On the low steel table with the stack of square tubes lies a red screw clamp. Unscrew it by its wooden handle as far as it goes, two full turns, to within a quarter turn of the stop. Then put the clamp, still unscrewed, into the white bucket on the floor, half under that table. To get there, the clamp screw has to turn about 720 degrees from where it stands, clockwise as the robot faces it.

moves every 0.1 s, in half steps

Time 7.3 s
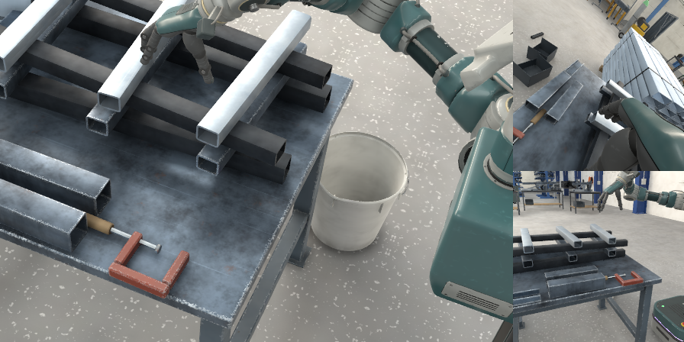C546 R486729524500600500408500538096t515488623i521606624m504606625r487607622l472604602e574710557

R502498498
R500500496
R500502492498500500500
R499504482494500500500
R499506474488498499500e496502498
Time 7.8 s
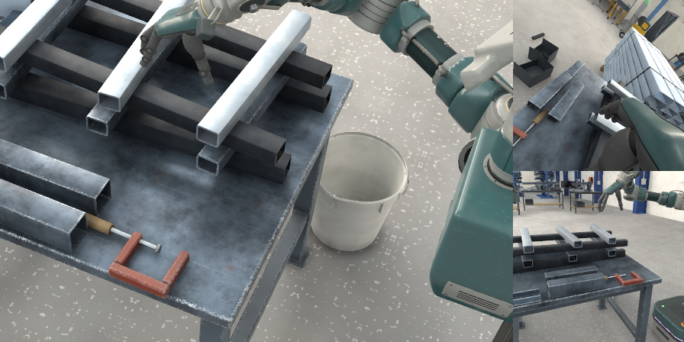C546 R486729522500600497408501538096t515488623i521606624m504606625r487607622l472604602e573711557

R500510464482498501500e500500500
R501512454478498501500e498506500
R501512444472498498500e494510498
R502512434468498496500e492508496
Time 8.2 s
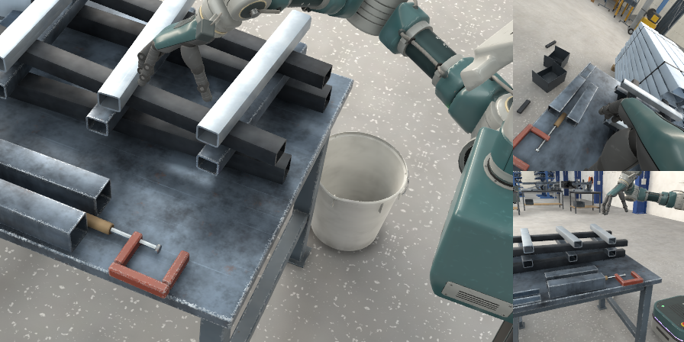C546 R485732513501598481407508536096t515488623i521606624m504606625r487607622l472604602e573712557

R504512428462500496500e496504498
R509510420456502494500e498508500
R513506413453502489500e494512498
R513502407447504487500e494514498
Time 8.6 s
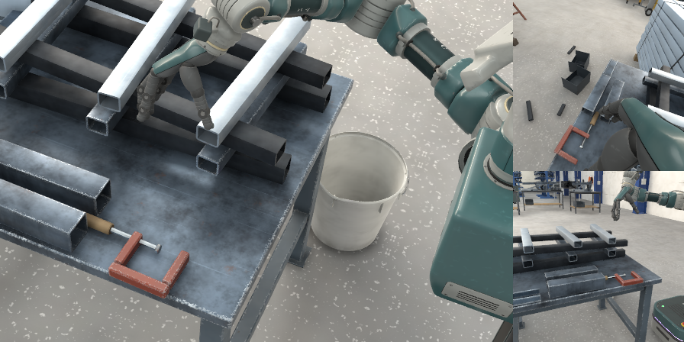C546 R487733495505587451408523532096t515488623i521606624m504606625r487607622l472604602e571713556

R516496403443506483500e492514496
R520488403437508476500e492514496
R524478401433512472500e492514496
R523470405432514466500e492516496
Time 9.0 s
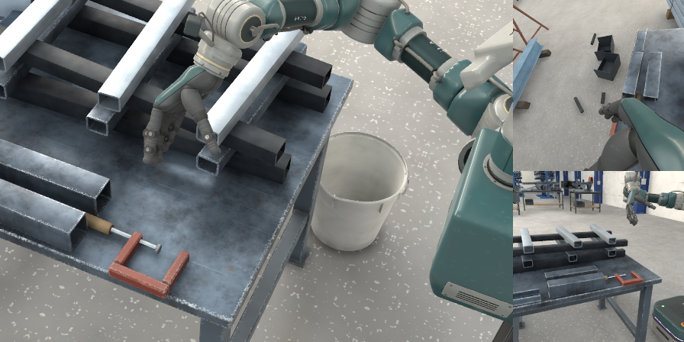C546 R490731475512560421414547522096t515488623i521606624m504606625r487607622l472604602e570715555

R521462409430516458500e490514493
R517456419427518450500e490514493
R514450429425520444500e492522496
R508446438425522438500
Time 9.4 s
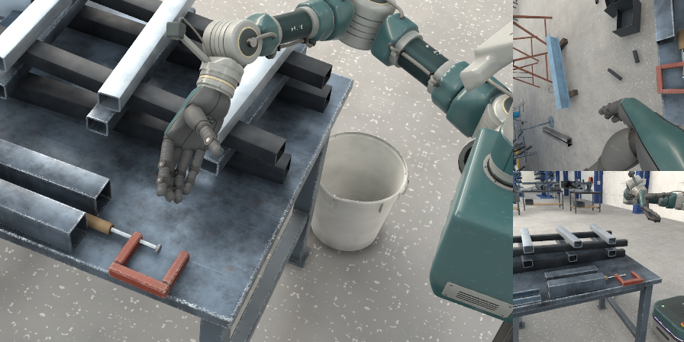C546 R494718454510499400441581494096t515488623i521606624m504606625r487607622l472604602e568718554

R497446450426522430500
R486452463426520422500
R475460475429520416500e492504496
R465470486431522412500e496486498
